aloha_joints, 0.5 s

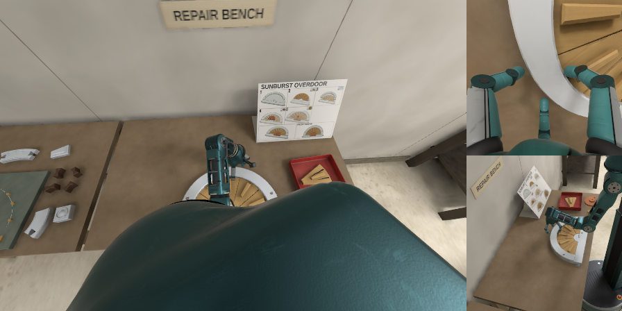R joints 33 12 100 -37 -97 -121, 358 -255 883, -5 4 -100, 21 98 2, 76, tips 0 -46 152, 41 23 153, -40 23 153. Torso joints 745. Base. Head -37 61. Camera 83 -40 1623, 39 -30 -87, -60 -80 0
[0.568, 0.204, 1.738, -0.647, -1.687, -2.112, 0.51, 0.000, -0.046, 0.152, 0.041, 0.023, 0.153, -0.040, 0.023, 0.153, 0.745, 0.000, 0.000, 0.000, -0.649, 1.056]

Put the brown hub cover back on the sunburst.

[0.568, 0.206, 1.742, -0.648, -1.693, -2.116, 0.52, 0.000, -0.046, 0.152, 0.040, 0.023, 0.153, -0.041, 0.024, 0.152, 0.793, 0.000, 0.000, 0.000, -0.649, 1.056]
